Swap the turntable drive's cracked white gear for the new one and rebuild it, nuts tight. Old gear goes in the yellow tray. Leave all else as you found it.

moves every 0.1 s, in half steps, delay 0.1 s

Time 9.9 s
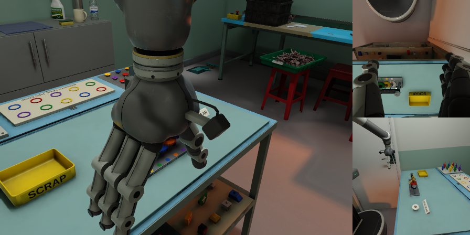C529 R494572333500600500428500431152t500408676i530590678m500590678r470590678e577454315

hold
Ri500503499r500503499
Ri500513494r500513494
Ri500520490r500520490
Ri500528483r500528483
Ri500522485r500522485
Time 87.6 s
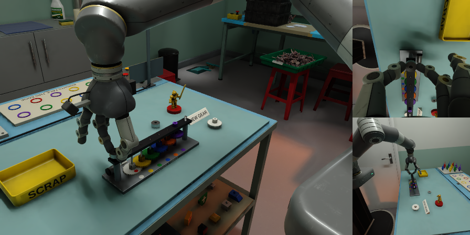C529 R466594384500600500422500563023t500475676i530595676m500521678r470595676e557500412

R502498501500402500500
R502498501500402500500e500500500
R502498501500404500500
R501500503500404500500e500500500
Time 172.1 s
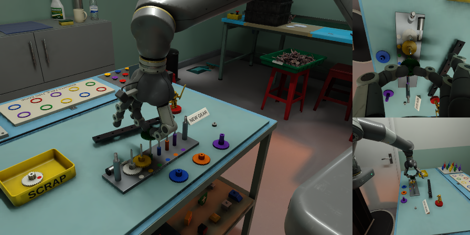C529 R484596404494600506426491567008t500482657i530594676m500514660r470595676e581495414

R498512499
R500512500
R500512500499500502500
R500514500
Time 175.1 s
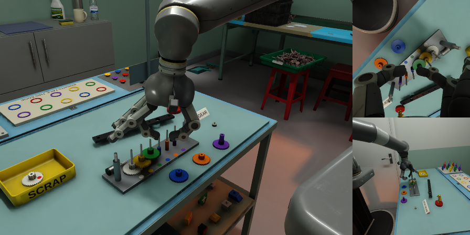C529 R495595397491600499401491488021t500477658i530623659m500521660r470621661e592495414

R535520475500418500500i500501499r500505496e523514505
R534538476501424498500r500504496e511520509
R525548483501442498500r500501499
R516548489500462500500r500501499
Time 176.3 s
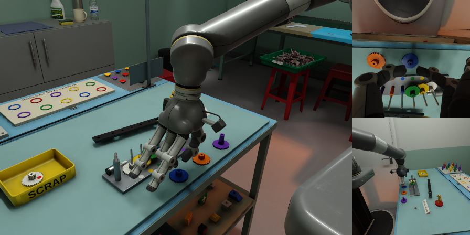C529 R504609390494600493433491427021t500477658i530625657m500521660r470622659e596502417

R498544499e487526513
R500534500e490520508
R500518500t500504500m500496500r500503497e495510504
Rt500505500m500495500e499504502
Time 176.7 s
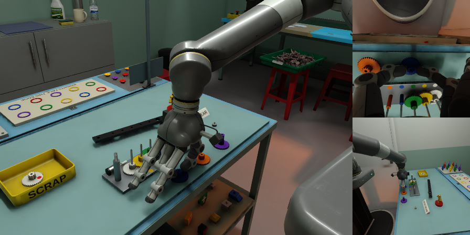C529 R503617390494600493432491427021t500477658i530625657m500521660r470622659e594506419

R500500500502498501500m500495500
Rt500504500m500496500r500503497
R500500500500498500500t500501499m500496498
Rt500505496i500495504m500488493r500499500
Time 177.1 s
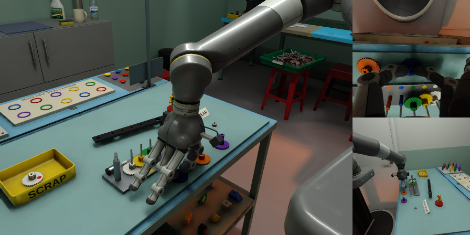C529 R503617390494600494433491426011t500482658i530625657m500516660r470621660e593506420

Rt500510493i500493506m500481488r500496503
Rt500512493i500493506m500480488r500494505
R500494500i500492506m500482491r500494504
R500484500t500508497i500492506m500488495r500494504
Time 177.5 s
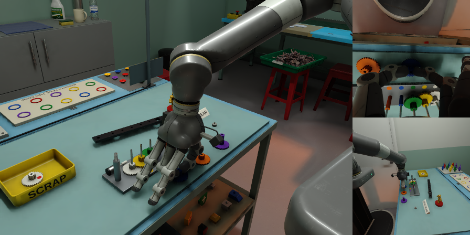C529 R503617390494600493433491426007t500483656i530618663m500513658r470613667e593506420

R500464500t500504499i500492506m500493498r500494504
R500442500500502500500i500492505m500494498r500493505e516472486
R496420507500516500500t500503499i500492505m500495498e522464480
R490410515500534500500i500492505r500498501e521460478
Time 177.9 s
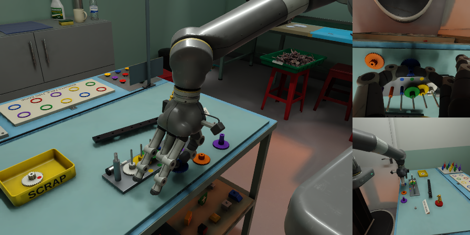C529 R503607390494600494432491428008t500482657i530608670m500514660r470606671e596502418

R481422526498558499500t500503498i500492504r500502498e511464479
R476444535498578499500i500495503e498472485
R473470540498588499500e486482492
R472490541500592500500t500504498i500497501m500494497e479490496
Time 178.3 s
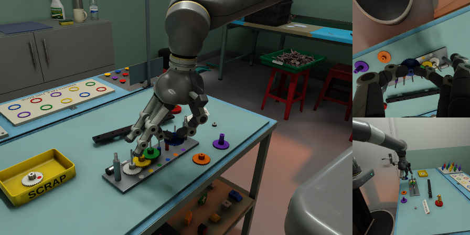C529 R499592397491600497406491468009t500482657i530600674m500514660r470602674e598494413

R472500541500592500500t500505498i500498500m500493496e472494499
R471500539500590500500i500499500e469496500
R472504537500586500500t500506498i500497501m500492496e468498502
R476508535502578501500e468500502
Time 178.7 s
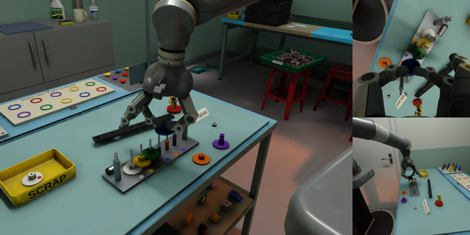C529 R493592406492600502407492536008t500482657i530598675m500514660r470601674e593493413

R484512525502556501500e477502502
R492514514502530501500e486506503
R497510505500512500500
Rt500504498m500493497
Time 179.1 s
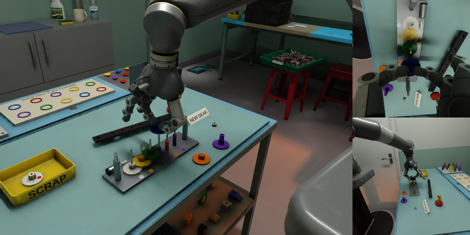C529 R489595410494600506426491567008t500483658i530595676m500514660r470601674e587493414

R500500500t500503498m500496498r500507496
Rt500501499i500505498m500497499r500509494
Ri500509495r500511493
R500506500t500502499i500511494r500510493
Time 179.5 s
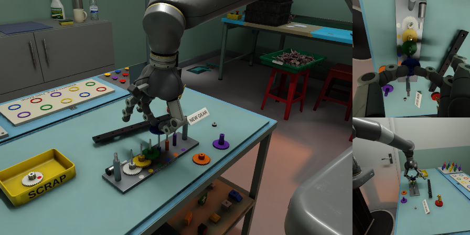C529 R489595411494600506426492567009t500482658i530597675m500515660r470605672e587494414

R501512498
R501514498m500496498
R500512500
R498510499
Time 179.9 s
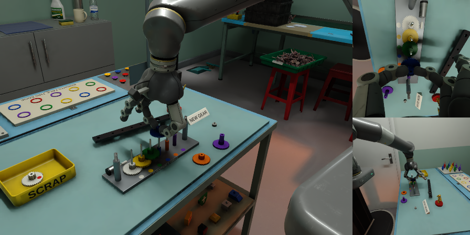C529 R489597410494600505426492567009t500482658i530606670m500515660r470611668e587495414

R498512499
R500516500t500503499
R502524501
R500532500i500499501r500503498
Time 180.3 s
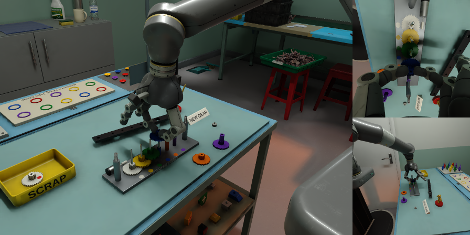C529 R489601410494600506426492567009t500482658i530606670m500515660r470611668e586496415

R498536499
R500534500e495522511
R502526501502500501500
R501514498
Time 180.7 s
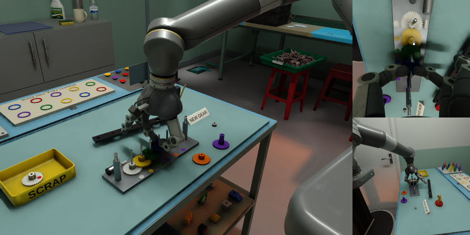C529 R489608410494600506426492567009t500482658i530605671m500515660r470614666e584500417

hold
R500502500m500495498
Ri500499501r500499500
Rt500502499m500496498
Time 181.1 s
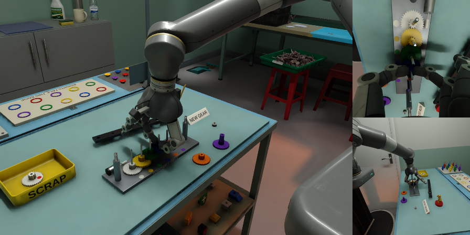C529 R489609410493600506426491567009t500482658i530605671m500515660r470614666e584501417

R500502500500498500500t500501500m500499500
R500500500t500499500i500500499m500501500r500502499
R502492501t500497500i500501499m500502500
R500478500500502500500t500496500i500501499m500503500
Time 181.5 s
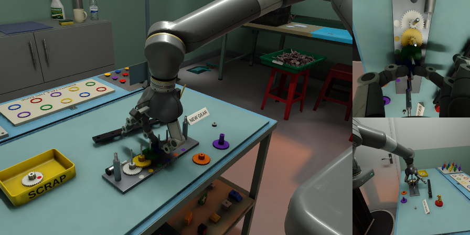C529 R489609410493600506425491566011t500482658i530604672m500516660r470614666e584500417

R500454500t500495500m500504500
R502440501500498500500t500497500i500506497m500504500r500502498e516472486
R509452501500486500500i500512492r500506495e524480489
R517472499498470499500i500514490e528490494
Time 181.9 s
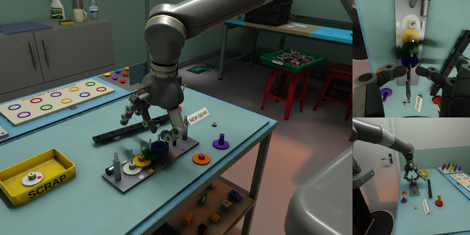C529 R490599410493600506425490565019t500477658i530609669m500520660r470614666e586496415

R534488498498446499500i500512491r500510492e541496495
R547498496500426500500i500508493r500509492e554500496
R552500497500416500500i500505496r500505496e559504497
R552500497500414500500r500505496e555506494
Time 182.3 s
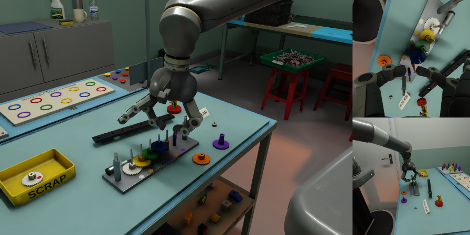C529 R498597410491600502404491525020t500477658i530622659m500521660r470621661e595494414

R552500497500414500500e554506493
R552502497501414498500e549504493
R553510498501414498500e541508495
R552522497499412497500e537512497
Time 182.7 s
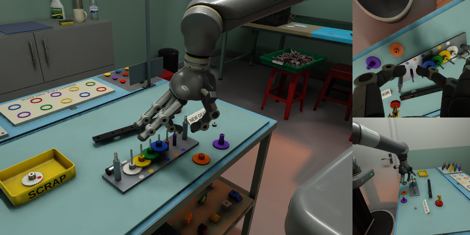C529 R509597409491600497409491461020t500477658i530624657m500521660r470623659e608496412

R546536498498420499500e528518501
R539548498500432500500i500500499e518520504
R524542499501458498500e507516507
R511524497501482498500i500501499
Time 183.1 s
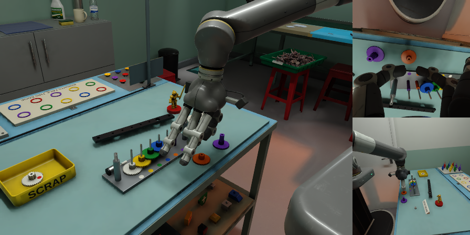C529 R519605408494600493443491418020t500477658i530623658m500521660r470623659e614499412

R503510499500494500500
hold
hold
hold
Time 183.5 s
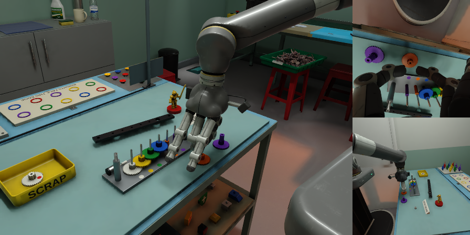C529 R520607408495600492447491415020t500477658i530625656m500521660r470623659e615501413

R498510499501502498500
R498524499501504498500
R498538499
R499544497
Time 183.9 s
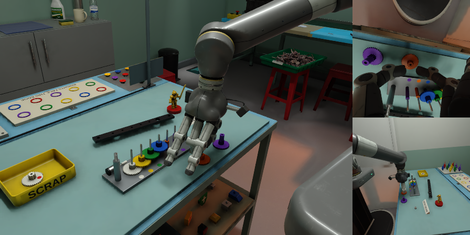C529 R519611408496600493446492416020t500477658i530625657m500521660r470623659e613502414

R498534499
R500518500t500504500m500495500
R500506500t500505500
R501502498500496500500m500495500
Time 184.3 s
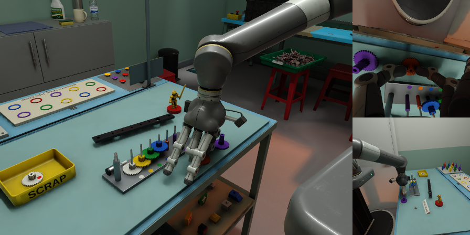C529 R519617408496600493446492416017t500478658i530625657m500519660r470623659e611505416

R500500500t500504500m500497500
Rt500499500m500499499
Rt500503498i500496503m500491495r500499500
Rt500508494i500493506m500483489r500496503
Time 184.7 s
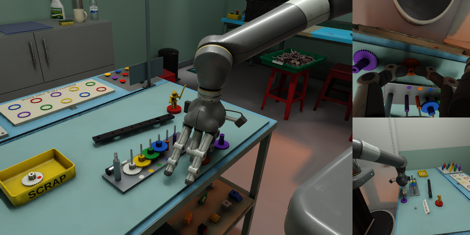C529 R519617408496600493447492416011t500481658i530625657m500516660r470623659e611505416

Rt500512493i500493506m500480488r500493506
R500494500t500511494i500492506m500483491r500494505
R500486500i500492506r500495504e508500498
R500468500t500510495i500492506m500485492r500495503
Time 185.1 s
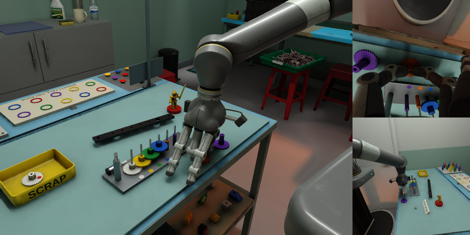C529 R519616408496600493447492416007t500482657i530616664m500512658r470614666e611505416

R498448499500502500500t500509496i500492505m500486493r500496503
R494428501500512500500t500507497i500492505m500488495r500498501
R488416504500524500500t500506497i500492505m500490495e511464479
R479424508500548500500i500492505m500491496
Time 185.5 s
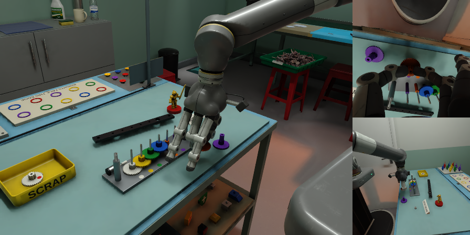C529 R518604408495600494442492419007t500482657i530606671m500513659r470606672e613499412

R467440512500570500500t500504498i500492504m500493497r500503498
R458466514497580501500i500495502m500494497
R458488514497584501500t500503499i500497501m500495498e468494506
R458498514500586500500t500502499i500497501e464498508
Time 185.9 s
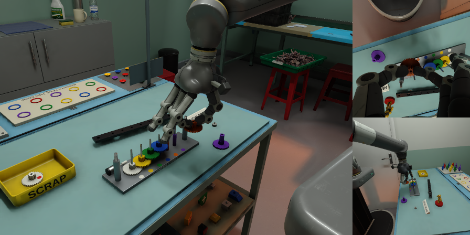C529 R511593411492600496409491460008t500482657i530598675m500513660r470604673e611493410

R458500514500586500500m500496498e461496506
R457500513502586501500e457494504
R458500514502586501500i500501500r500504497e455492505
R461502513500582500500e455494505
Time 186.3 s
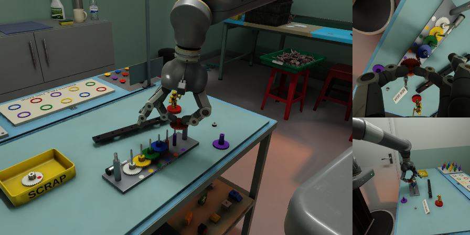C529 R501593414492600502403492524009t500482657i530595676m500514660r470605672e602492411

R465502511499572502500e458498502
R477508507501550503500t500504498i500499500m500494497e472502504
R488510504502526501500
R496508502500510500500
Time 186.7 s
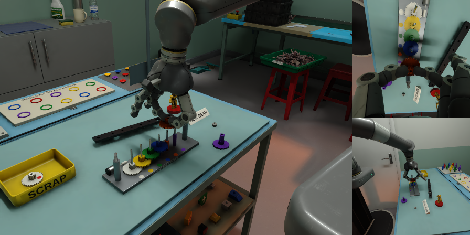C529 R495594416493600506424491565008t500482657i530596676m500514660r470603673e593491412

Ri500499500r500505497
R500500500
hold
hold
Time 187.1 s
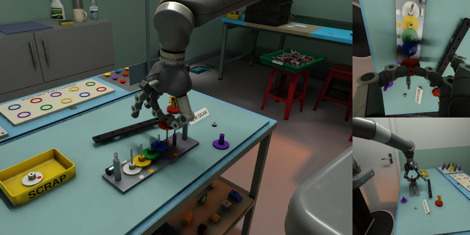C529 R495595416494600506426491567008t500482657i530595676m500514660r470607671e592492412

R500506500
R500510500
R500512500
R500512500
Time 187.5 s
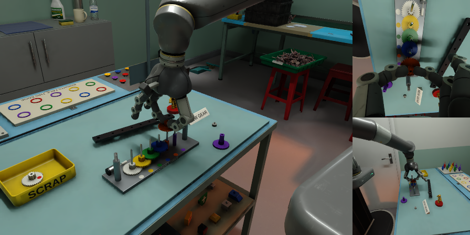C529 R495596417494600506426491567008t500482657i530595676m500514660r470608670e592492413

R500512500
R500512500
R500516500
R500520500
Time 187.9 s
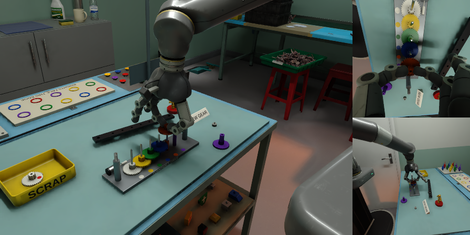C529 R495599417494600506426492567008t500482657i530595676m500514660r470608670e591493413

R500526500
R501530498
R498528499e496520510
R500522500
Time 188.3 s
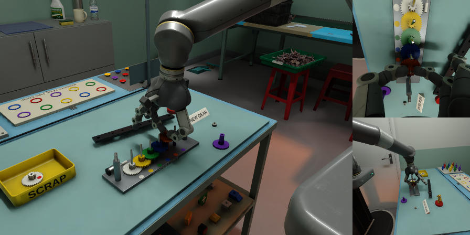C529 R495605416494600506426492567008t500482657i530595676m500514660r470608670e590496415

R500512500
hold
hold
R500500500500498500500t500503499m500495498
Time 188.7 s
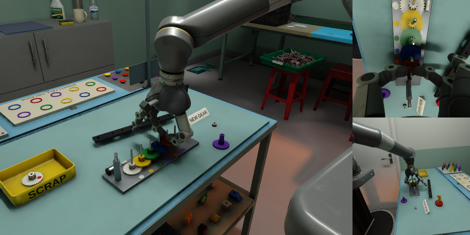C529 R495607416494600506426491567008t500482657i530595676m500513660r470608670e589498416

Rt500501499m500498499
R500490500t500499500m500501500
R500478500500502500500t500498500m500502500
R503460499t500497500m500503500
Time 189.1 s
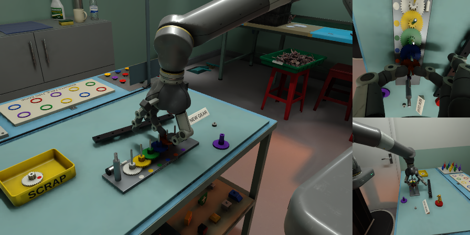C529 R494606416494600506425491566010t500481657i530595676m500515660r470608670e589498416

R506448501500496500500t500496500m500504500
R523460505500476500500t500496500i500514493m500505500r500508494e533482488
R540480511500456500500t500498500i500520489r500511492e551496494
R559494515500438500500r500508494e565502494
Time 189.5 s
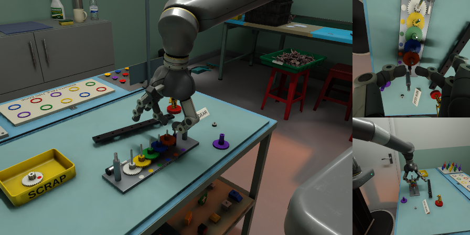C529 R498597417493600505418491557019t500477657i530602673m500519660r470610669e594493413

R569498517500426500500i500515490e573504489
R572500517500424500500t500500501i500512491r500505496e572506486
R571500518500424500500i500509493e566508485
R568504519501424498500i500505496r500505496e562508484
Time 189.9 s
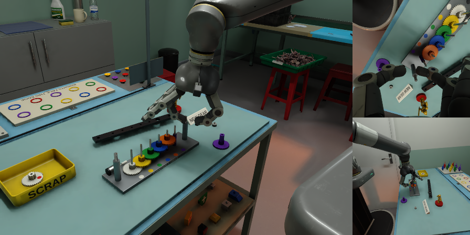C529 R513597421490600501401490506021t500477658i530621660m500521660r470617664e610493410

R569510517501424498500r500505495e554510484
R569518517499424497500i500501499r500505495e549512486
R569532517499424497500e543518491
R560540516501432498500r500503497e535520496
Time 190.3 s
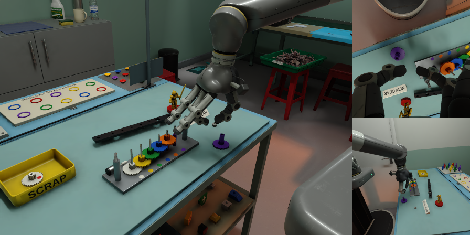C529 R528600425492600496414491450021t500477658i530624658m500521660r470619662e623496407

R540532511500454500500e521514497
R520518505500476500500i500502498r500503497e508506498
R508506503501490498500r500507494
hold
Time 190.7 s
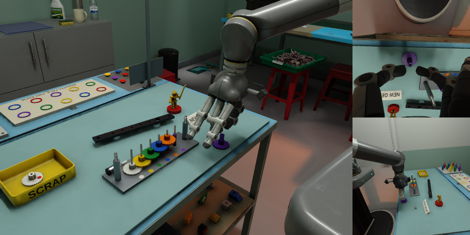C529 R536606427493600494433491426021t500477658i530623659m500521660r470618663e629499406

Rr500508493
Ri500503497r500503497
R498502499
R498508499500502500500
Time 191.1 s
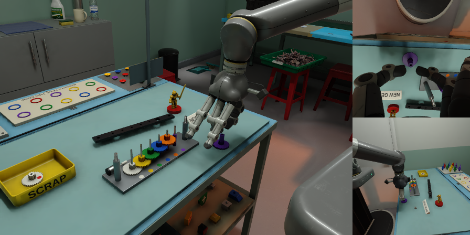C529 R536606427494600494433491426021t500477658i530623659m500521660r470625657e628499406

R498518499
R498534499500504500500
R498544499
R498542499e495526516
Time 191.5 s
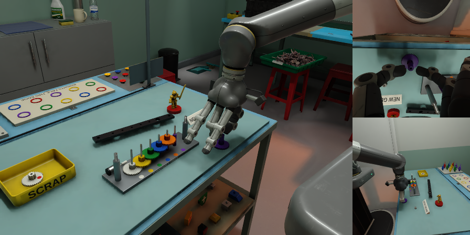C529 R536611426494600494432491427021t500477658i530622659m500521660r470625657e627501407

R500532500e500522512
R501520498
R500508500t500505500i500502498m500495500
R498502499500498500500
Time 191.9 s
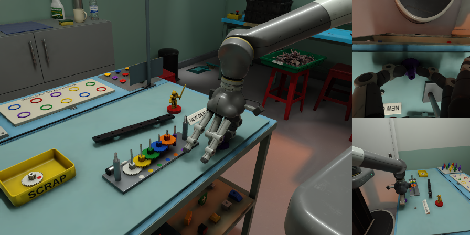C529 R536617426494600494432491428020t500477658i530622659m500520660r470625657e627505410

R500500500500496500500t500505500m500495500
R500500500t500504500m500497500
Rt500502498m500494497r500499501
Rt500506495i500499501m500486491r500493506
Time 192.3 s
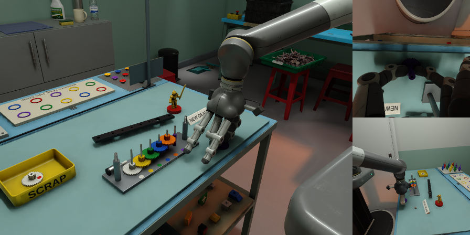C529 R536617426494600494433491426011t500482658i530621660m500516661r470625657e626505410

Rt500511492i500495504m500479486
R500498500t500510494i500492506m500482490r500492506
R500494500t500509496i500491507m500485493r500492506
R500484500t500505498i500492506m500491497r500492506
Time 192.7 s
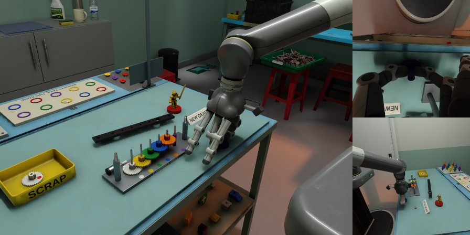C529 R536617426494600494433491426008t500482656i530615665m500513658r470617663e626505410

R500462500t500503499i500492505m500494498r500492505
R497440498500504500500i500496503r500492505e507470481
R488420497500514500500t500502499i500498501m500495498r500492505e504464479
R476412497498532499500t500503498i500497502m500494497r500492505e494460480
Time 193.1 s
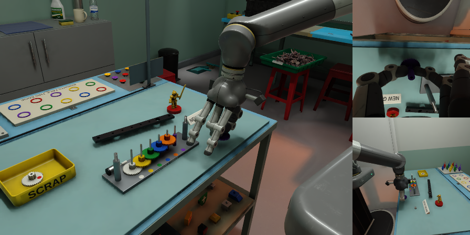C529 R535607426494600494431492428009t500482657i530608670m500514660r470607670e627501407

R455418496498556499500i500499500r500492505e478460486
R440434494500576500500t500505498m500492496r500493503e457454490
R433460491500582500500t500506498m500491496r500496502e431432483
R431484490500584500500m500490495r500498501e406414472
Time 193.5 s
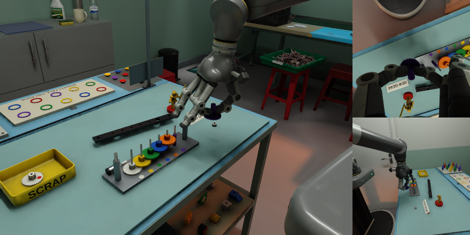C529 R525591425492600498406492466009t500482657i530602674m500514660r470598675e622491404

R430498492499586502500t500506497r500497501e391410460
R432500493499588502500t500505498m500491496r500498501e387422455
R433498494499588502500m500492496r500498501e401450466
R438502494502580501500e422478485
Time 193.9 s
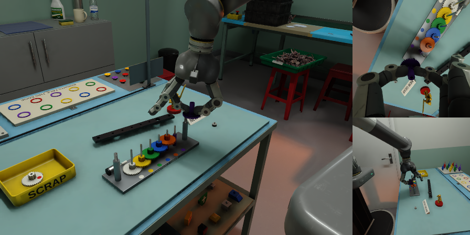C529 R509590423492600502405492531008t500482657i530602674m500514660r470595676e599473396

R453514496502560501500t500504498r500499500
R469522497501540503500m500493497
R485522498501520503500
R497516498
